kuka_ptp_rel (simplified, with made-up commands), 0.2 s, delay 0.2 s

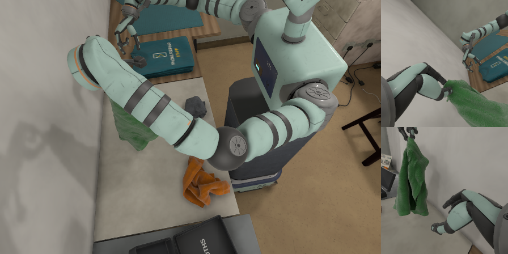R joints 70 65 -34 88 127 -74 40, 568 -177 1152, -14 57 -81, 90 42 14, 29, tips 12 11 105, 13 68 106, 5 36 62. L joints 102 47 -49 63 140 -77 -7, 595 45 1291, 14 -40 -90, -31 85 -43, 0, tips 13 -32 103, 14 -45 104, 6 -38 53. Torso joints 249. Base. Camera 426 501 1648, -4 -51 -86, -98 17 -5

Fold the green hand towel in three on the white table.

R: PTP_REL {A1 -0.13, A2 -0.10, A3 -0.02, A4 -0.09, A5 -0.06, A6 0.06, A7 -0.14}
R: GRIP(29.4)
L: PTP_REL {A1 -3.24, A2 -3.02, A3 8.45, A4 -0.21, A5 -5.76, A6 -4.89, A7 3.61}
L: GRIP(0.5)
SET_torso({t1 0.8})
